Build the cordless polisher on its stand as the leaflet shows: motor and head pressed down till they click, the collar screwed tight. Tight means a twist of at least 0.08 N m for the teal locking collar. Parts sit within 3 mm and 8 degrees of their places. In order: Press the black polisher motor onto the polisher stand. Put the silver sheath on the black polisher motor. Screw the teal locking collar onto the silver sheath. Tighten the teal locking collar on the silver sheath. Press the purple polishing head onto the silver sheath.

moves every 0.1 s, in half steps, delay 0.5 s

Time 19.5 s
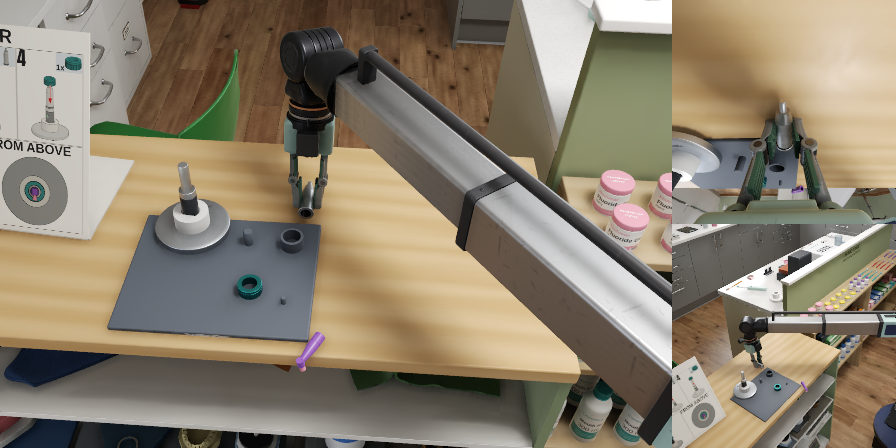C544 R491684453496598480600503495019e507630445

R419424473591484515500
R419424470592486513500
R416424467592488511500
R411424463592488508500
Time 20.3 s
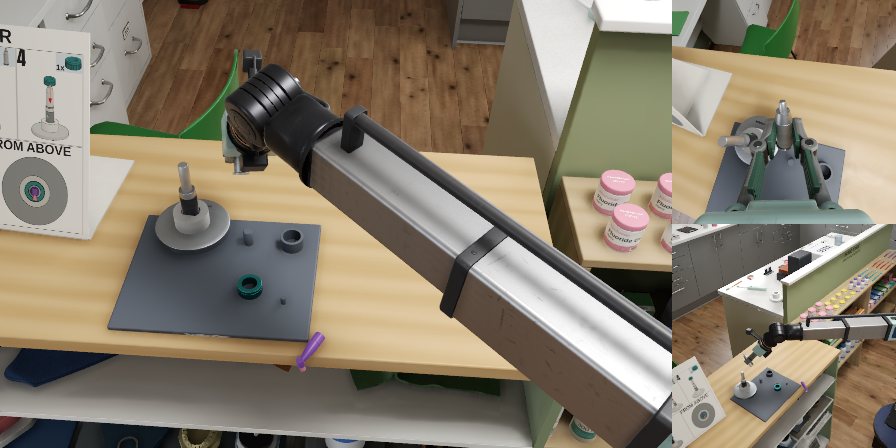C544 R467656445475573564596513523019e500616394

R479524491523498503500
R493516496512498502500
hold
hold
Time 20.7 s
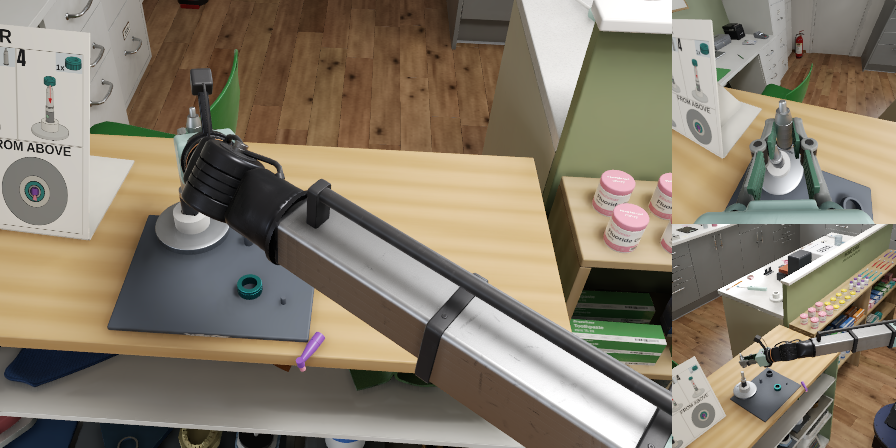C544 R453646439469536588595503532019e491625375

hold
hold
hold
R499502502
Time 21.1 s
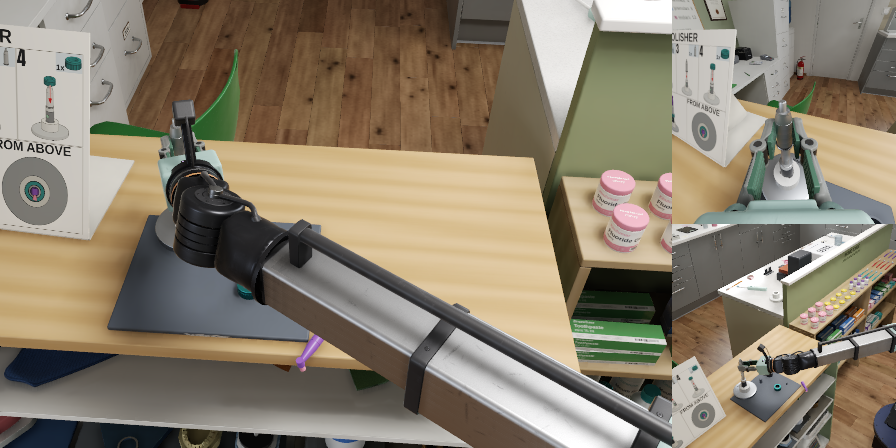C544 R449649437468524592594500533019e488635370

R499506502
R499510502501500498500
R500512500
R500512500
R501512498
hold
R500506500
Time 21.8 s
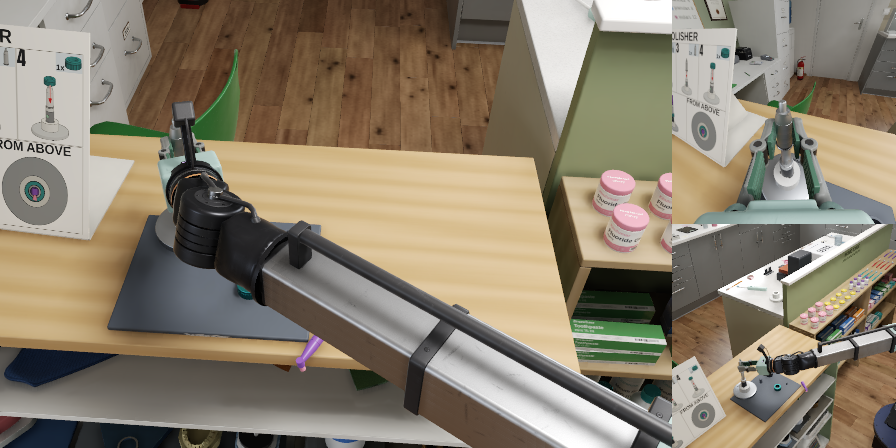C544 R449649438468524592594500533019e488635370

hold
hold
hold
R500512500
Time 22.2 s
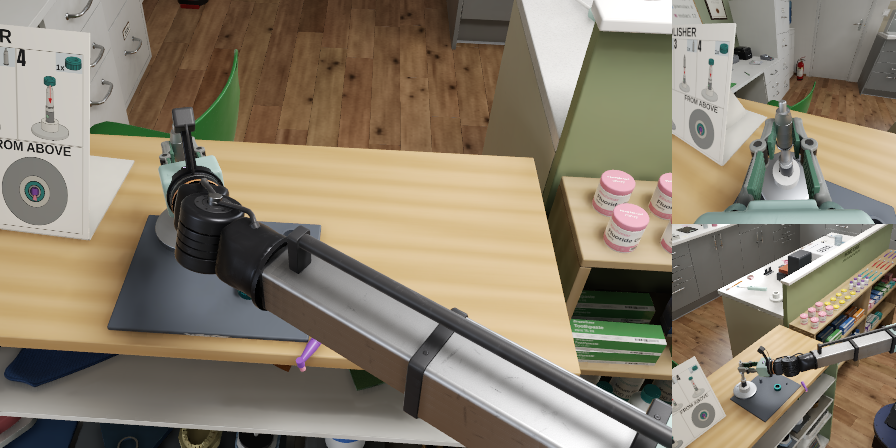C544 R449651438468523592594499533019e488637370

R500524500
R500536500
R500538500
R498534499
R498530499
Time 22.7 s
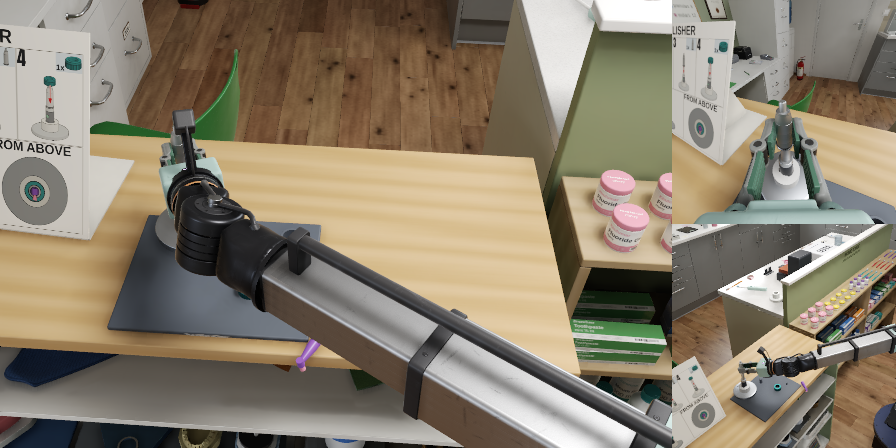C544 R449652438468523592594499533019e488638370

R498526499
R500520500
R500512500
hold
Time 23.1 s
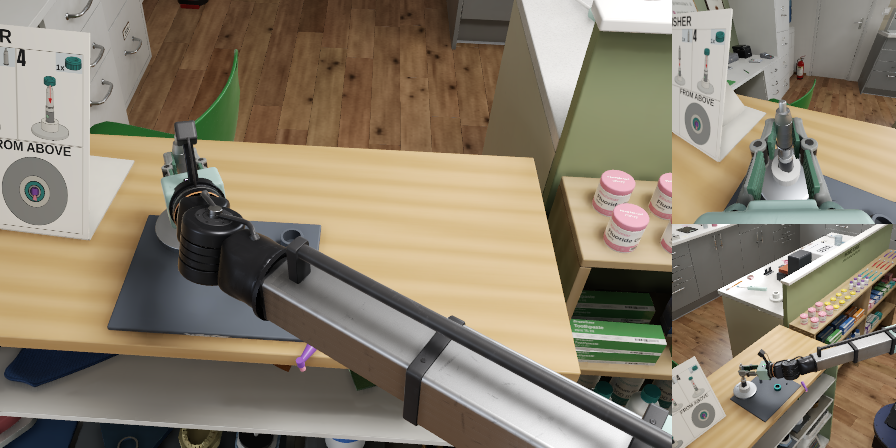C544 R449657438468523592594499533019e488642370

hold
R500502500498500499517
hold
hold
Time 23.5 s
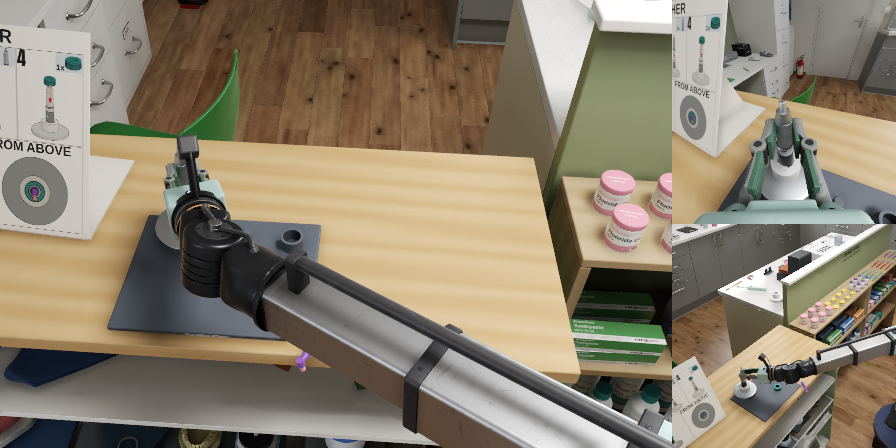C544 R449661438468523592594499533019e487646370

hold
hold
hold
R506494479496500499500
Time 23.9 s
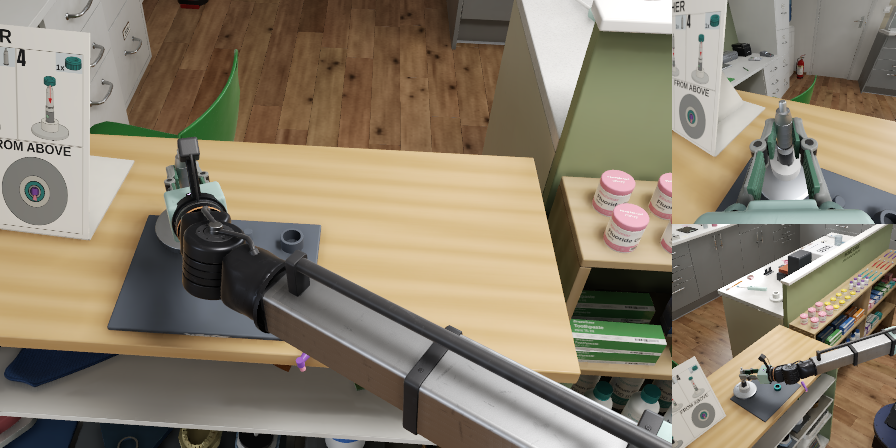C544 R449662438468523592594499533020e487646370

R514492460490500497500
R528496443469502490500
R539504439451502484519
R545514441432500478500
R546518444425498475500
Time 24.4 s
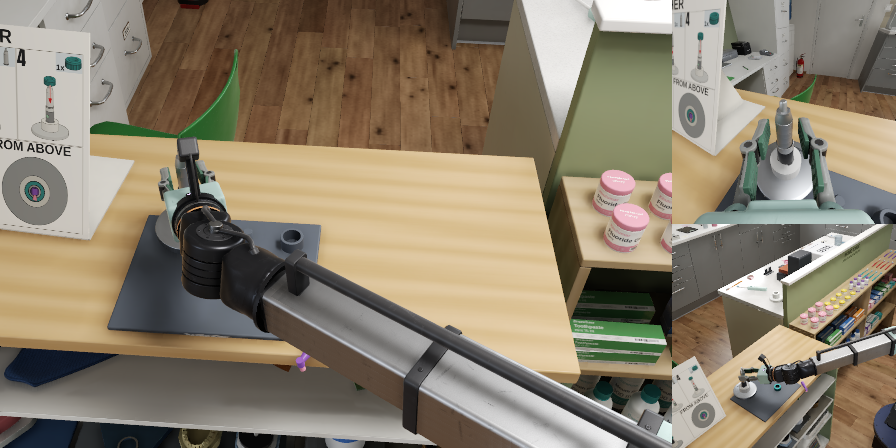C544 R449662438468524592594499533037e487646370

R546522447421498474500
R545524449421498474500
R546522450419500473500
R546522450419500473500
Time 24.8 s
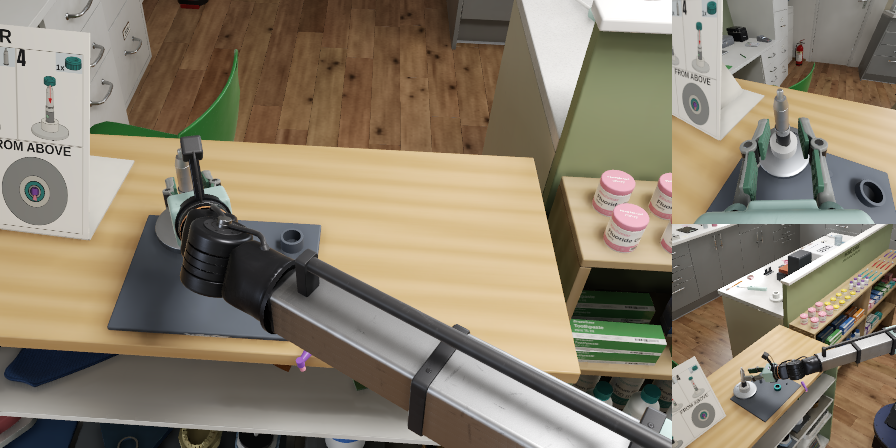C544 R453661430470537588595499532038e490639366

R547524448419500473500
R549526450422500475500
R541530459432500478500
R531534471446500481500
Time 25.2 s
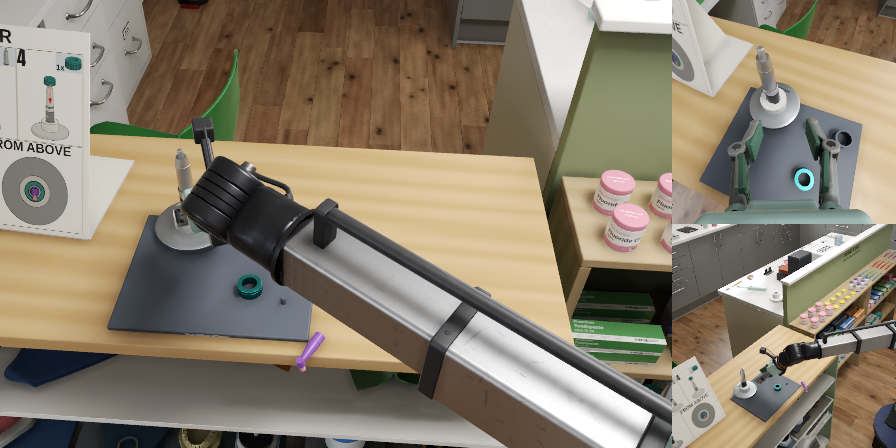C544 R461665421478574564594499533056e493624370

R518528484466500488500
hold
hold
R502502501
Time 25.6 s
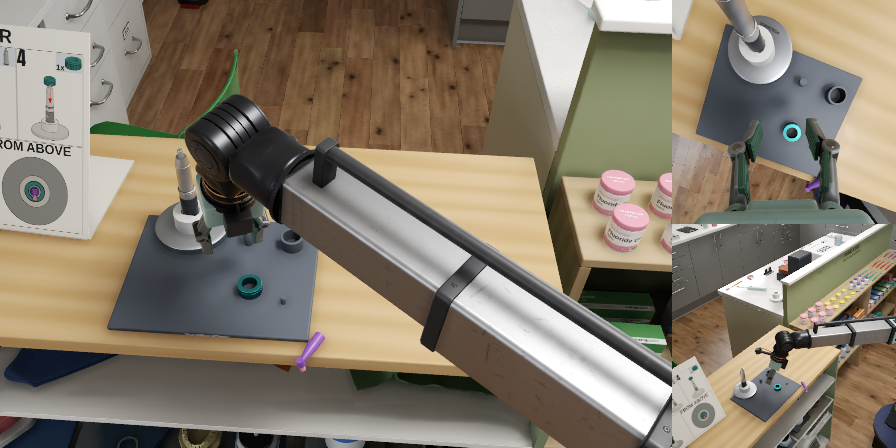C544 R469669413491597524594500534056e493616382

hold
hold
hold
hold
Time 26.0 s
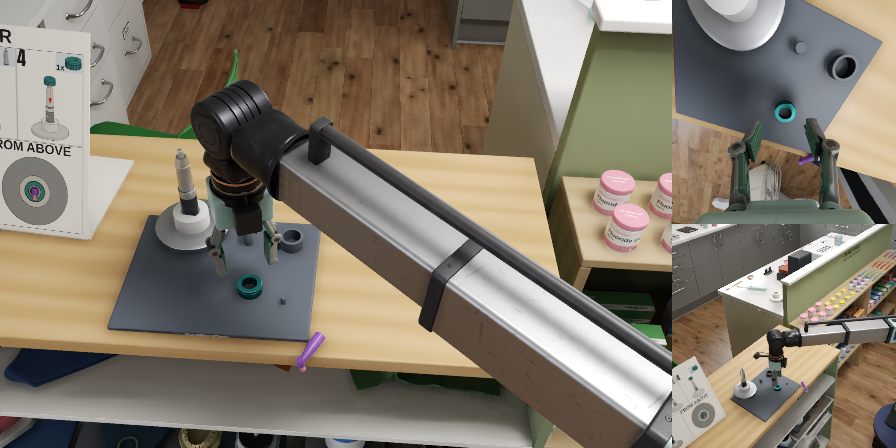C544 R473673409499600501594501534056e492618391

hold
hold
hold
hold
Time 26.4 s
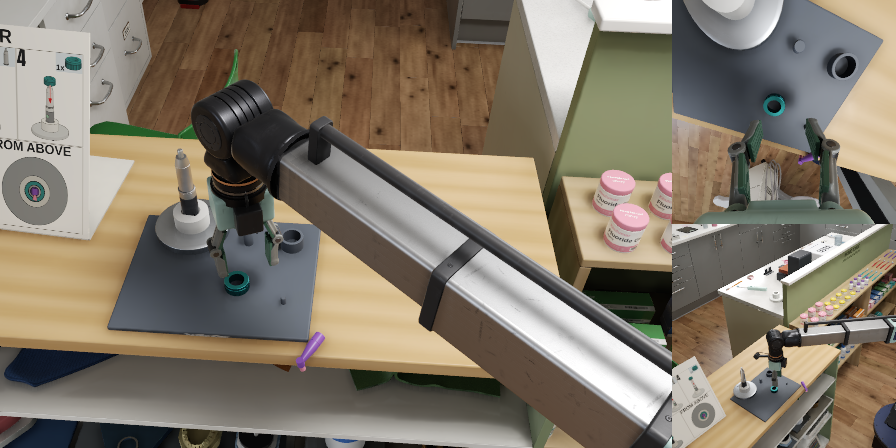C544 R473673409499600500594500534056e492618392

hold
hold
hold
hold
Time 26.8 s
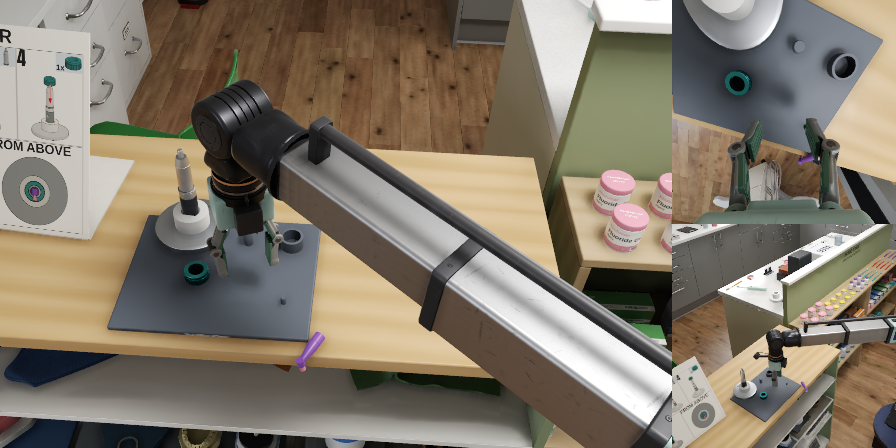C544 R473673409500600500594500534056e492618392

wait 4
R481498505498522499490
R461496512498548499500
R440492520500582500500
R429492524500604500500
R424492526500616500500
R424494523500616500500
R438504519500598500500
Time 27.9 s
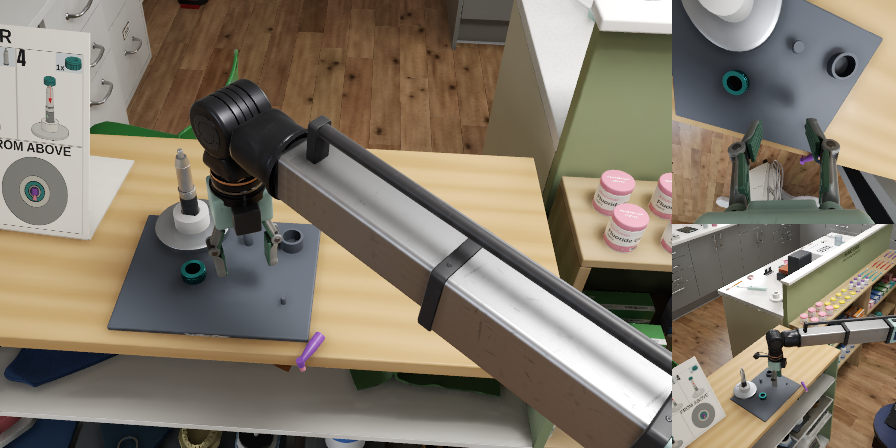C544 R472673409500600500596500528056e491618392

R455510515500572500500
R475512508500542500500
hold
hold
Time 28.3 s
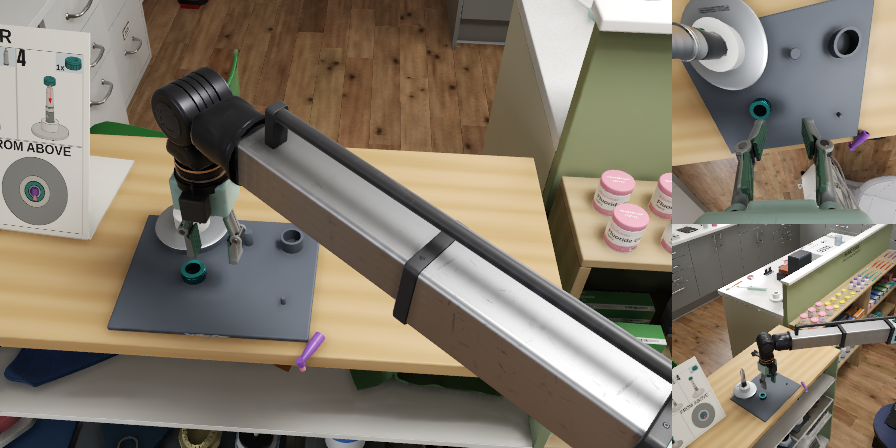C544 R460672413500600500596500471046e481617396

hold
hold
hold
hold
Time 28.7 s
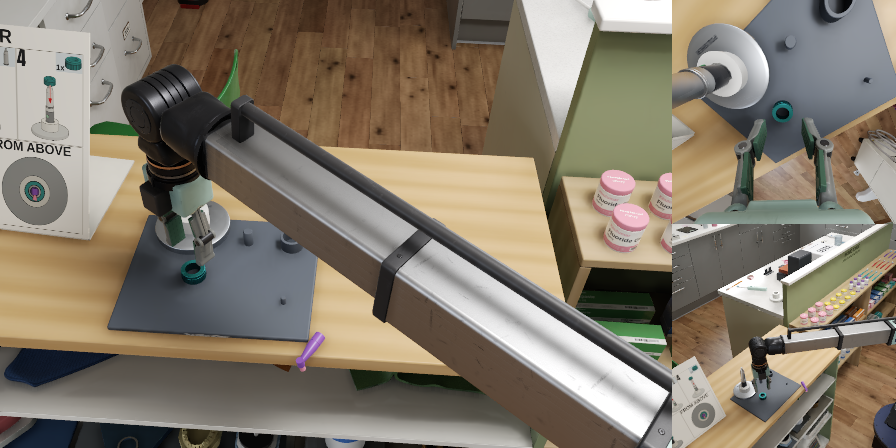C544 R453673415500600500577500436046e472618399

R499520502500494500510
R500540503500488500500
R500556503500486500500
R500558503500486500500
R500550500
R500538500
R500524500
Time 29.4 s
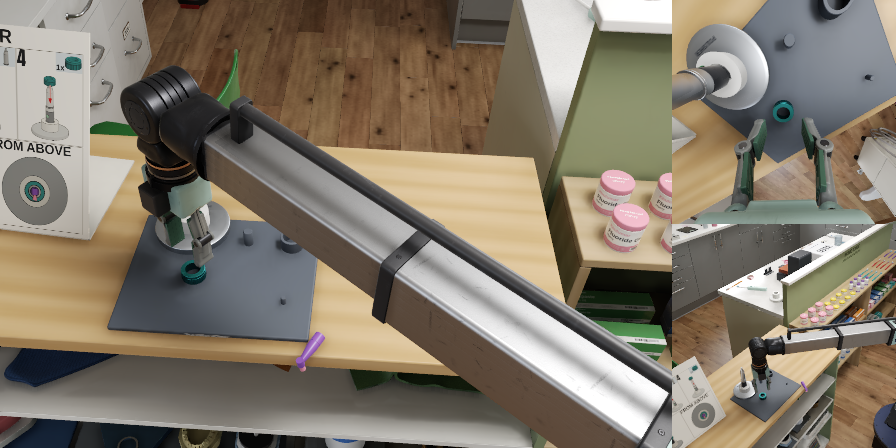C544 R453674415500600500577500436046e472618399

hold
hold
R500500500500500500473
hold
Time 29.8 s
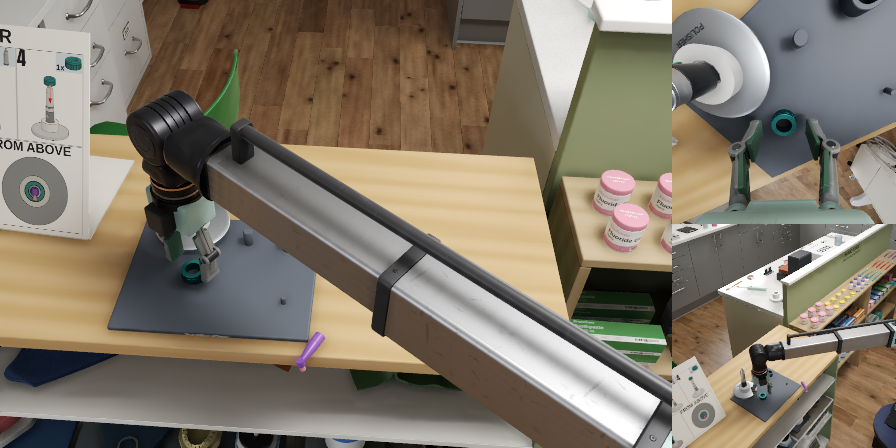C544 R453683416500600500581500442056e472627399

hold
hold
hold
hold
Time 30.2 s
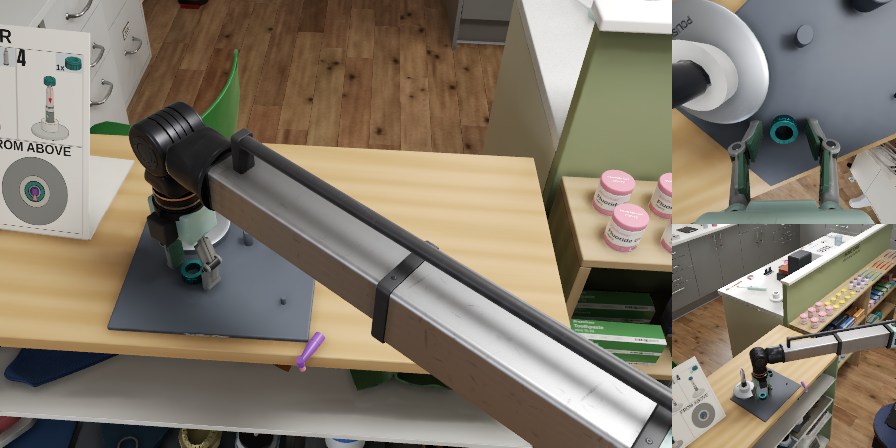C544 R453686416500600500581500442056e472629399

hold
hold
R500478500500494500500
R500452503500486500500
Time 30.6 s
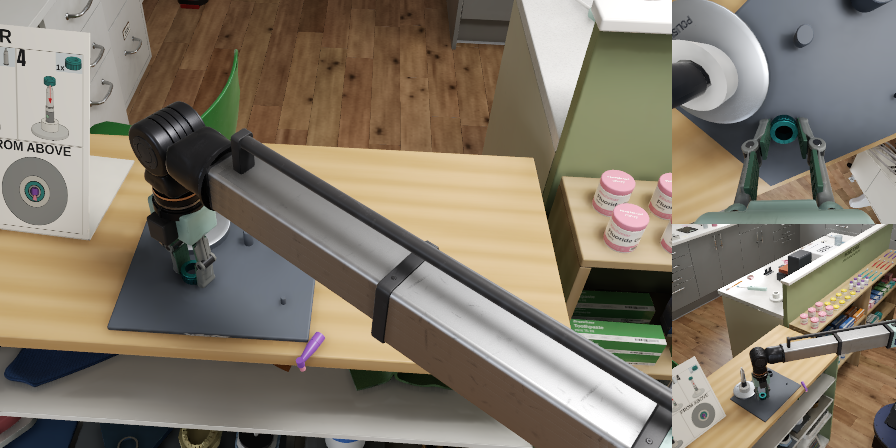C544 R453686416500600500581500442033e472629399

R498414509500468500500
R498390519500452500500
R496376530500436500500
R494372539500428500500
R492374551500422500500
R490378559500420500500
R489388571500422500500
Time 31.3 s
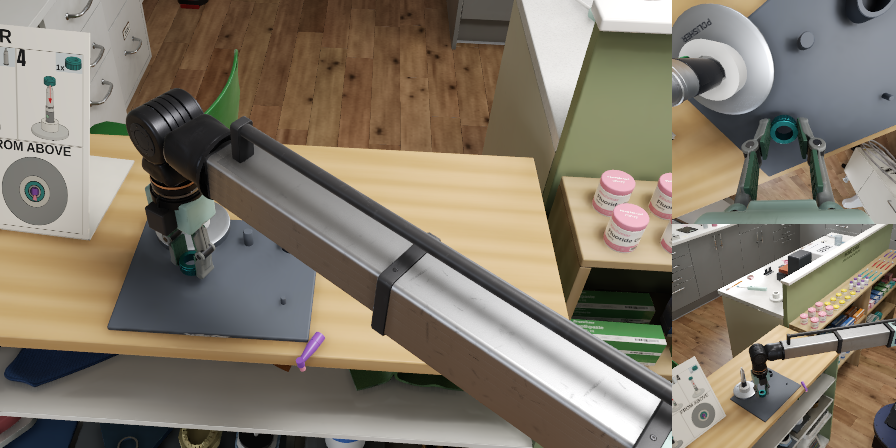C544 R453679416500600500585500448033e472624400

R488402575500428500500
R489436571500444500500
R490472559500458500500
R493512541500470500500
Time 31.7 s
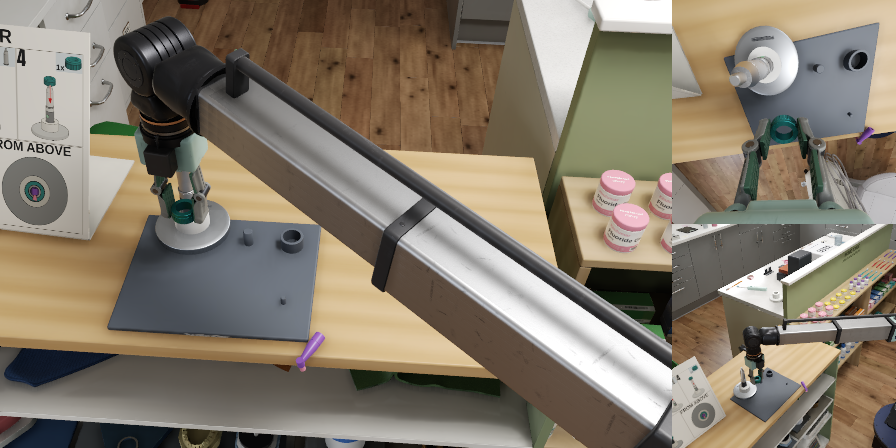C544 R452658422500600500599500484033e470605405

R495536525500476500500
R498536512
hold
hold
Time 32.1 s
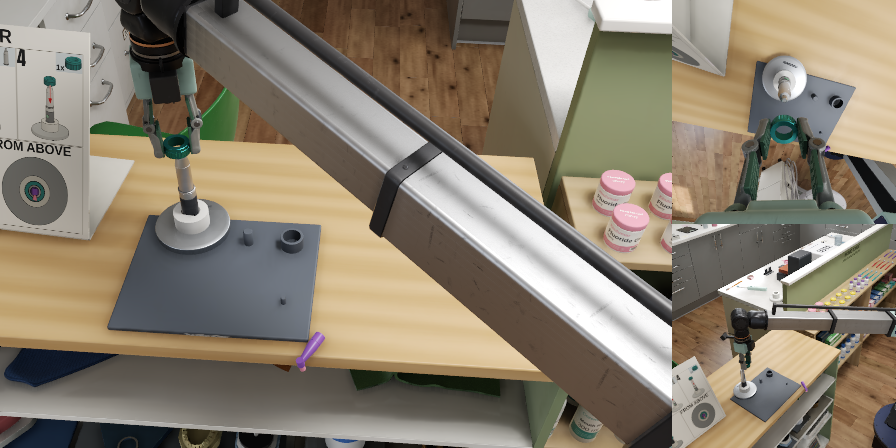C544 R450642434500600500597500526033e468590417

hold
hold
hold
hold
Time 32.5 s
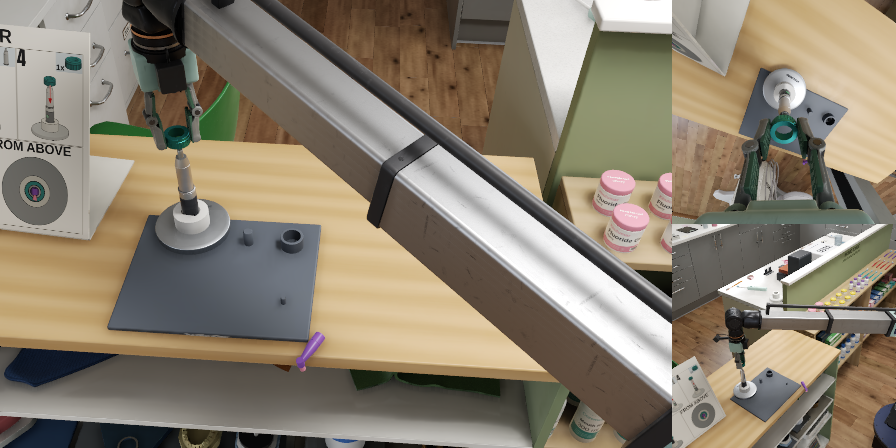C544 R449645439500600500591500541033e466592422

R502504501
R502510501
R502520501503498500500
R500526500
R500532500
R500538500500500500500
R500548500
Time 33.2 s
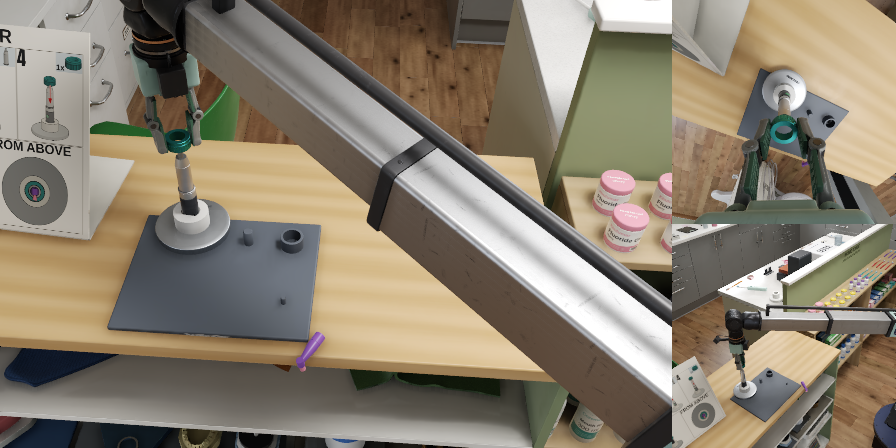C544 R449646439500600500591500541033e466593422

R500558500
R500562500
R500560500
R500550500
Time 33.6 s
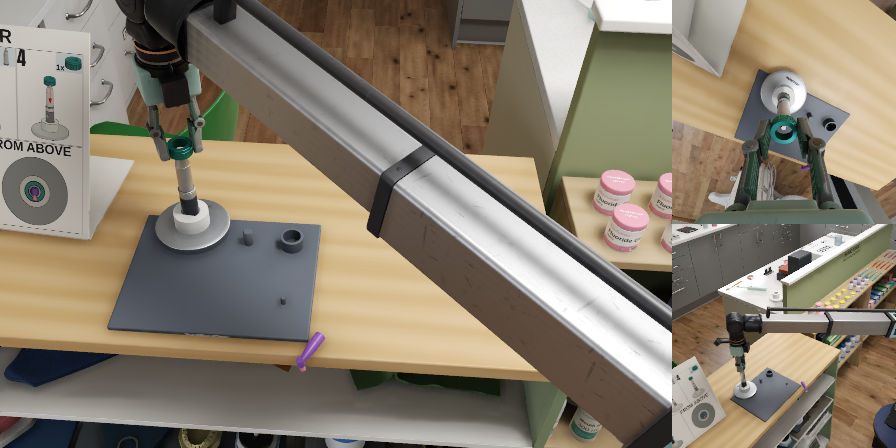C544 R449650439500600501591500542033e466597422

R500538500
R500524500
R500516500
hold
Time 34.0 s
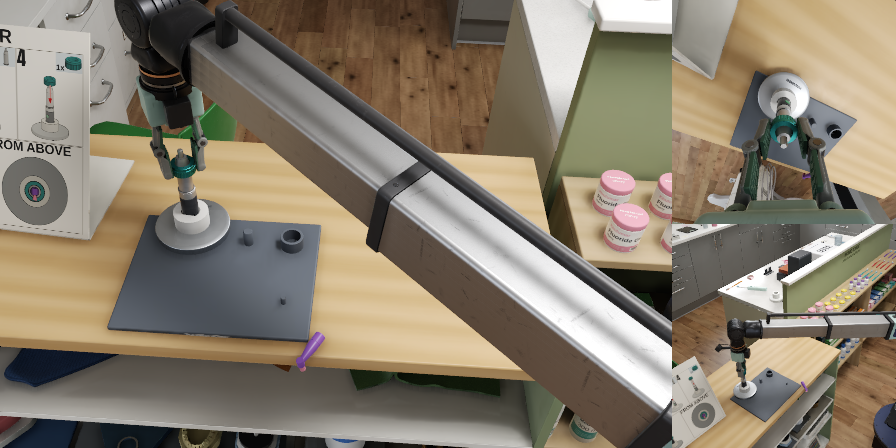C544 R449658439500600500591500542033e467605422

hold
hold
R500504500500548500500
R500504500500596500500
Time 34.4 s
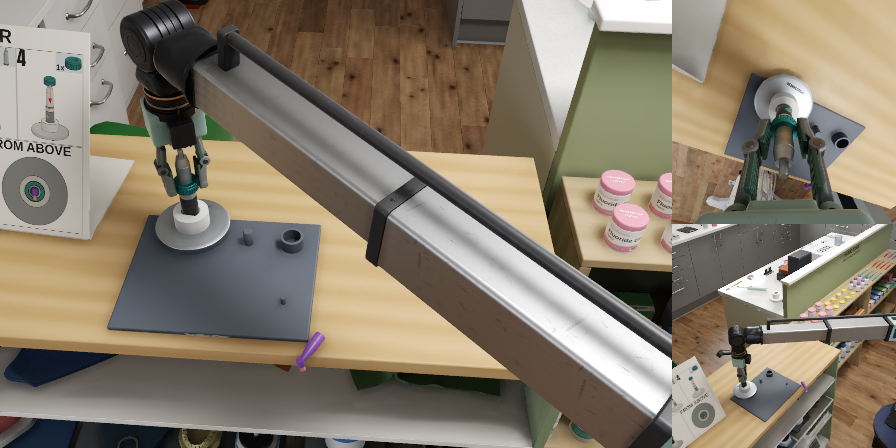C544 R449666439500600500591500542033e467611422

R500504500500636500500
R501504498499648502500
R501504498499650502500
R501504498499650502500
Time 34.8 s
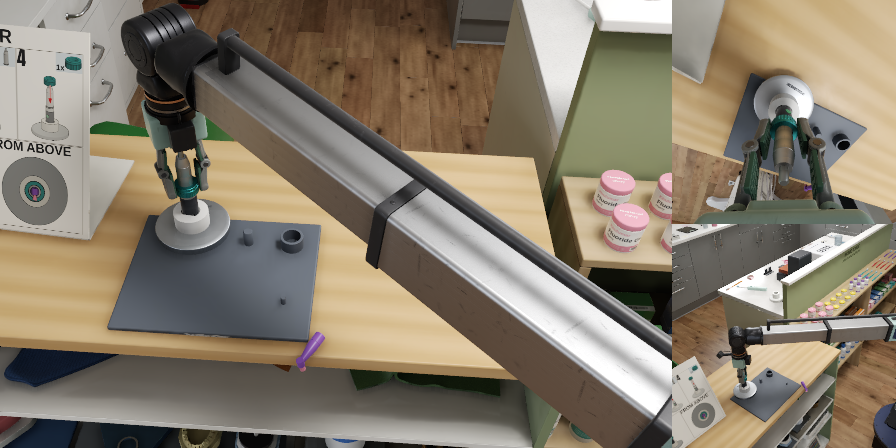C544 R449666439500600501591500541033e467612422

R501504498500652500500
R501504498500652500500
R501504498500652500500
R501504498500652500500
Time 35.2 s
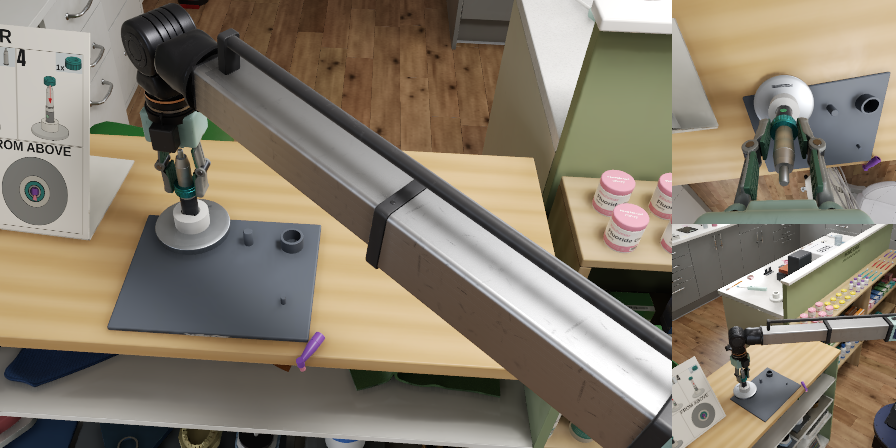C544 R449666439500600500595500470033e467612422

R501504498500652500500
R501504498500652500500
R501504498499652502500
R501504498499652502500
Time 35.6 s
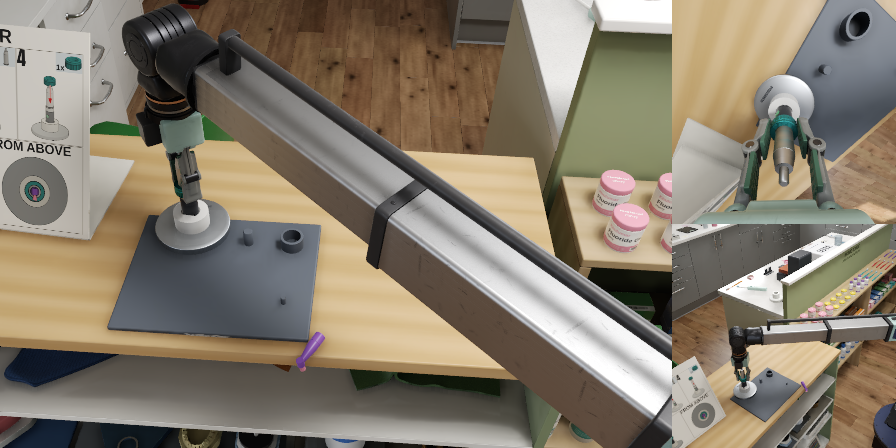C544 R449667439500600501540501408033e467612422

R500502500499652502500
R500502500500652500500
R500502500500652500500
R500502500500650500500
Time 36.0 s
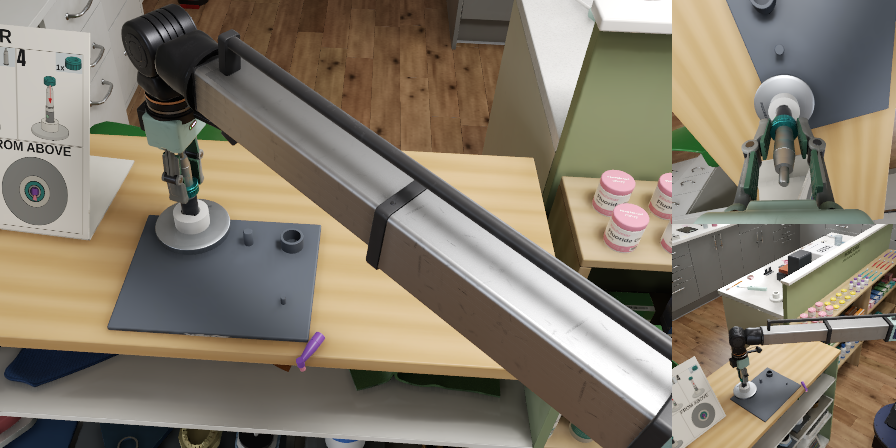C544 R449667439500600501456501410033e467612421

R500502500499650502500
R500502500499650502500
R500502500499650502500
R500502500500650500500
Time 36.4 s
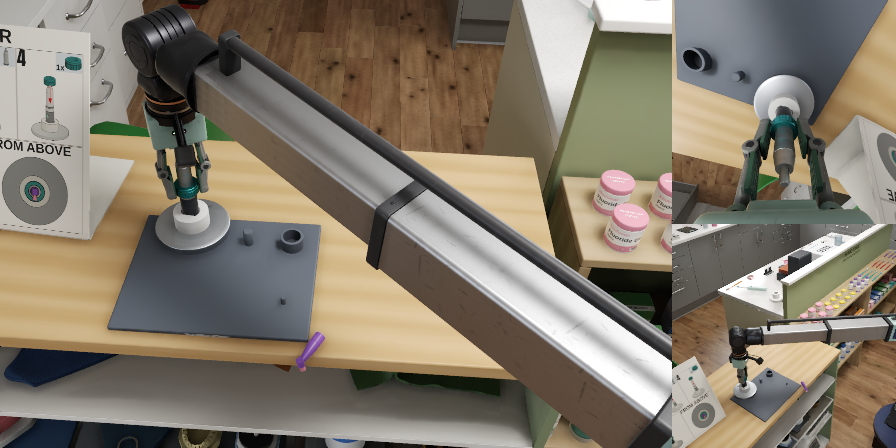C544 R449667439500600501403500476033e467612421

R500502500500650500500
R500502500500652500500
R500502500500652500500
R500502500500644500500
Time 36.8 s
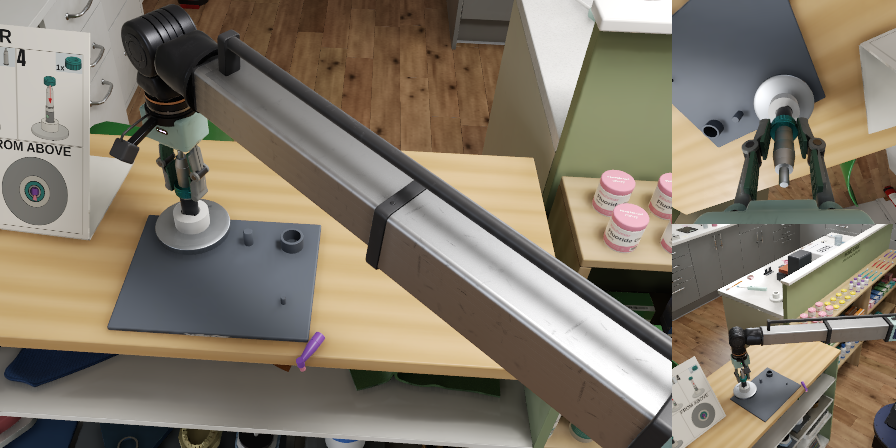C544 R449667439500600500419500558033e467612421

R500502500500612500500
R500502500500574500510
hold
R500502500500514500500
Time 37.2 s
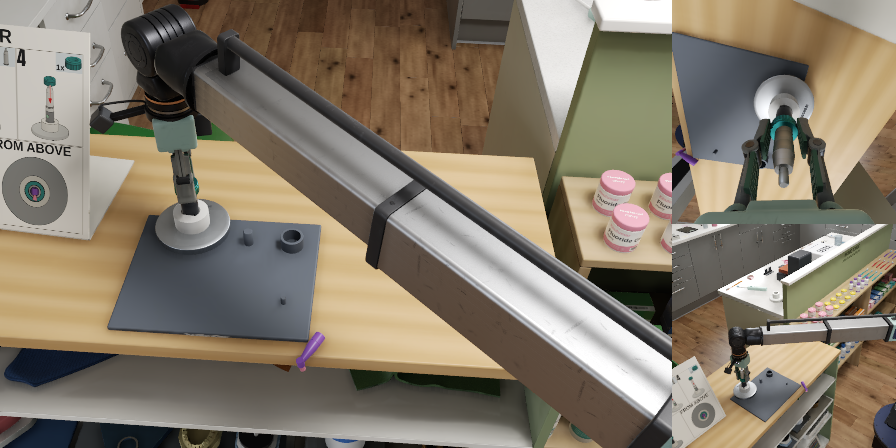C544 R449667439500600500491500600033e467612422

hold
hold
hold
R500500500500452500500
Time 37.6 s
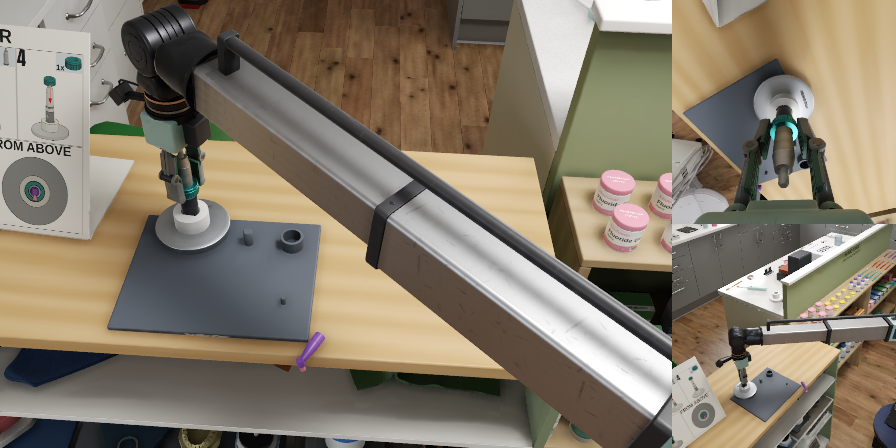C544 R449667439500600500550500586038e467612422

R500500500500402500500
R500500500500362500500
R501500498500350500500
R501500498500346500500
R501500498500344500500
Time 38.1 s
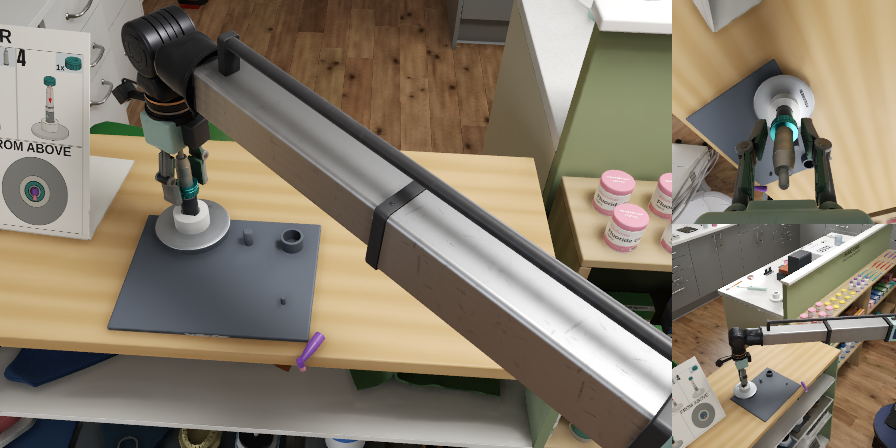C544 R449667439500600500553500585043e467612422

R500500500500344500500
R500500500500346500500
R500500500501346498500
R500500500501346498500
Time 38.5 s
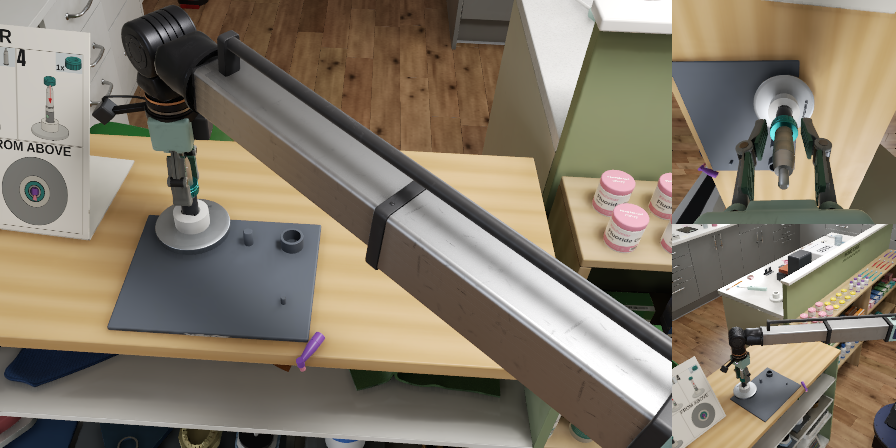C544 R449667439500600500492500600043e467612422

R500500500501344498500
R500500500500346500500
R502500501498346499500
R502500501498346499500
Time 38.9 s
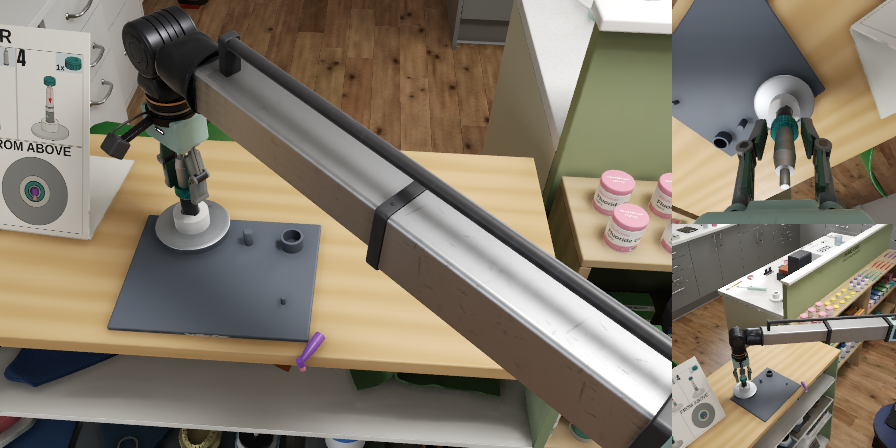C544 R449667439500600500417500556043e467612421

R502500501500344500500
R500500500500344500500
R500500500500346500500
R500500500501346498500
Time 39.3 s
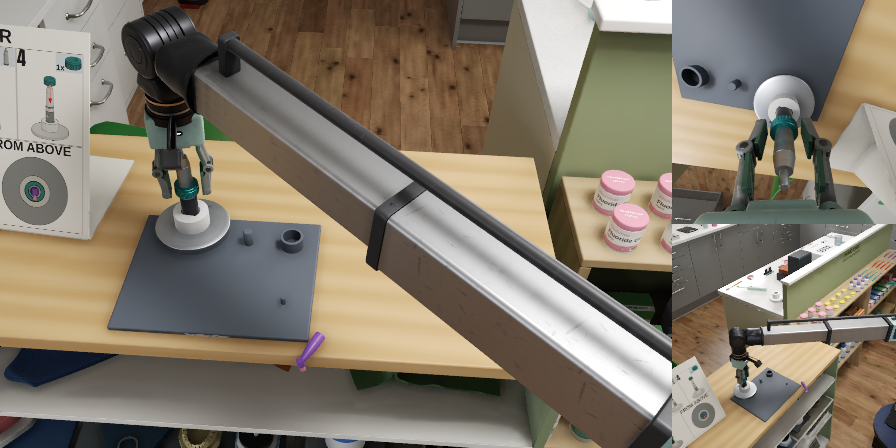C544 R449667439500600501404500472043e467612421

R500500500501346498500
R500500500500344500500
R500500500500344500500
R499500502500346500500
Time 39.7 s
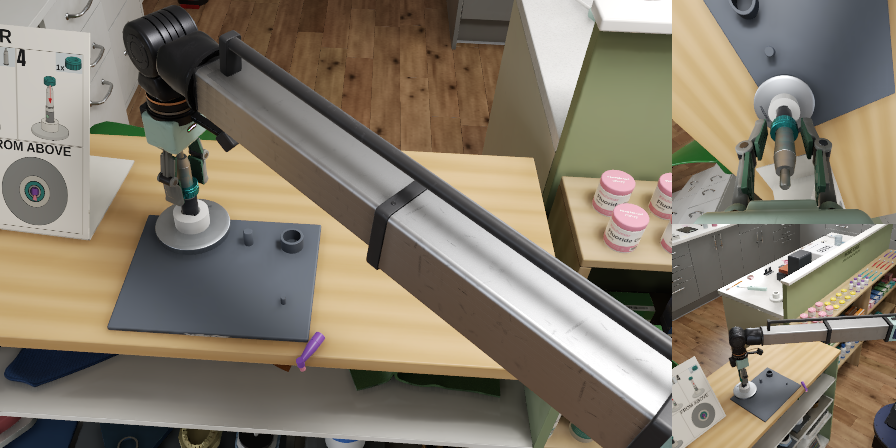C544 R449667439500600500462500408043e467612422

R499500502500346500500
R499500502501346498500
R500500500501346498500
R500500500500352500500
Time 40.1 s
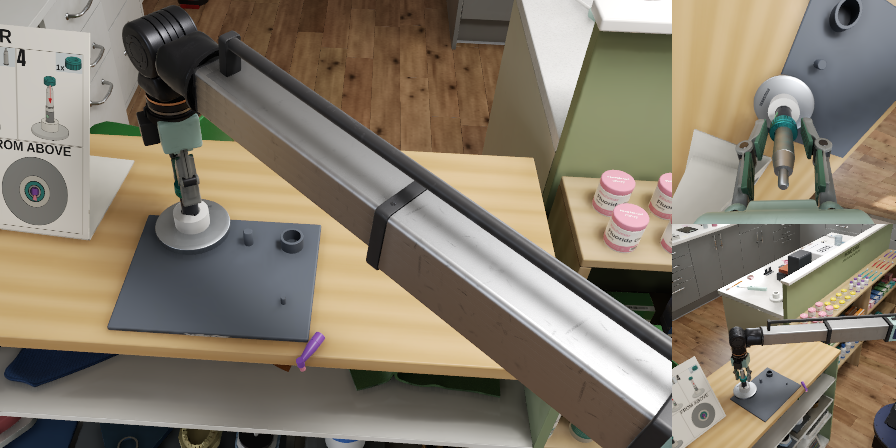C544 R449667439500600500547500412043e467612421

R498500499500384500500
R500500500500424500485
R500500500500462500500
hold
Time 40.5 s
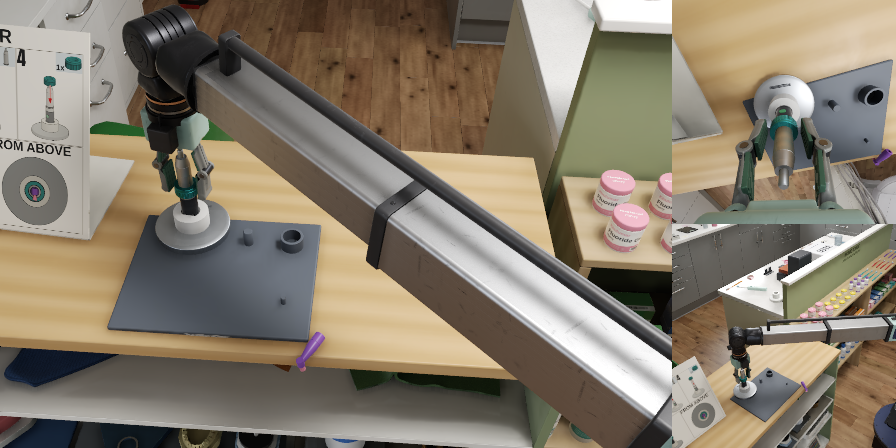C544 R449667439500600500598500481043e467612422

hold
hold
hold
hold
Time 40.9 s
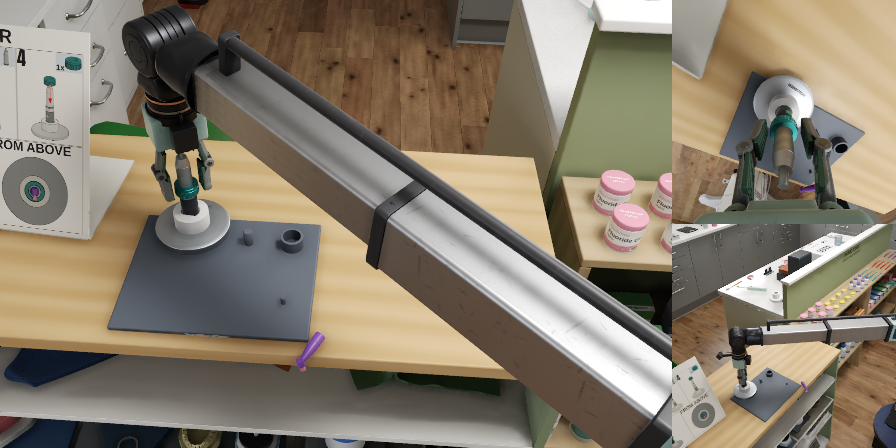C544 R449667439500600500587500550043e467612422

hold
R500502500500550500500
R500502500500600500500
R500502500500638500500
R500502500500650500500
R502502501500654500500
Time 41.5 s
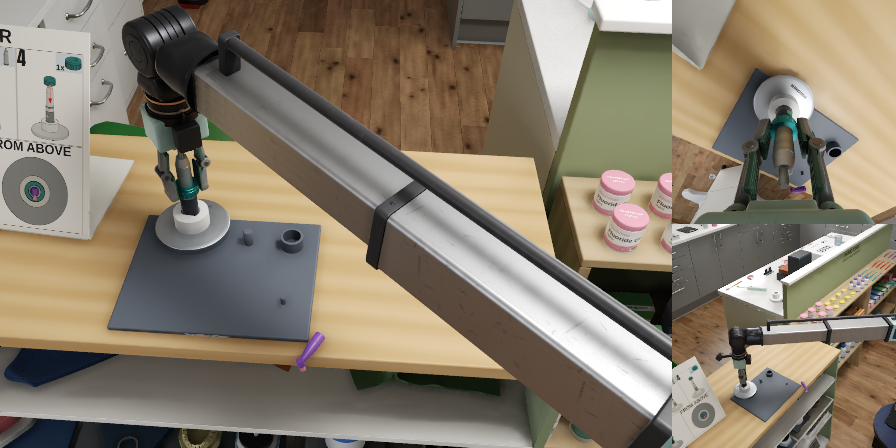C544 R449667439500600500583500556033e467612422

R502502501500654500500
R502502501500654500500
R501502498502654501500
R501502498502656501500
